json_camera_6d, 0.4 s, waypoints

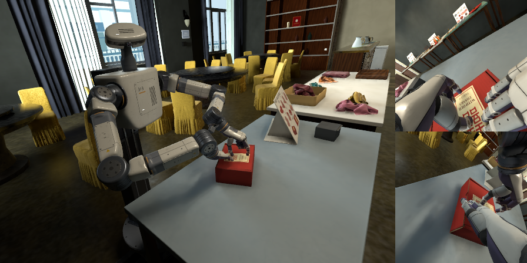R 76 181 892, 6 93 36, 48 -34 80, 30, tips 56 104 74, 27 143 97, 5 153 101, -17 145 98, -40 123 85. L 201 105 955, 21 91 35, -93 7 37, 37, tips 15 -11 124, 15 -83 125, 6 -43 74, -10 -40 66, -22 -39 59. Base. Camera 597, -8 -91 -40
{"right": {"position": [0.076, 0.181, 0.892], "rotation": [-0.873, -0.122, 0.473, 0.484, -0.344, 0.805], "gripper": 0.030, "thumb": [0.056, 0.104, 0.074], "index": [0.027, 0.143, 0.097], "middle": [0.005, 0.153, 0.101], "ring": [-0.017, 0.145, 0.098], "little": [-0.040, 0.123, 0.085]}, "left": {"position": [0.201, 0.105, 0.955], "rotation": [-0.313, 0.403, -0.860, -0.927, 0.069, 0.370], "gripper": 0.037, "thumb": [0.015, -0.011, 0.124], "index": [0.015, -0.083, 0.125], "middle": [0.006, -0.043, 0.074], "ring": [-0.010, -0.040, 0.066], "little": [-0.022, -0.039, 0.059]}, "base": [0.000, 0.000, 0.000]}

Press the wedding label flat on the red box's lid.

{"right": {"position": [0.074, 0.187, 0.892], "rotation": [-0.878, -0.126, 0.462, 0.477, -0.310, 0.822], "gripper": 0.015, "thumb": [0.056, 0.104, 0.074], "index": [0.027, 0.144, 0.097], "middle": [0.009, 0.140, 0.115], "ring": [-0.017, 0.145, 0.098], "little": [-0.040, 0.123, 0.086]}, "left": {"position": [0.202, 0.112, 0.957], "rotation": [-0.313, 0.404, -0.860, -0.927, 0.067, 0.369], "gripper": 0.038, "thumb": [0.015, -0.011, 0.124], "index": [0.015, -0.083, 0.125], "middle": [0.006, -0.043, 0.074], "ring": [-0.010, -0.040, 0.066], "little": [-0.021, -0.039, 0.059]}, "base": [0.000, 0.000, 0.000]}
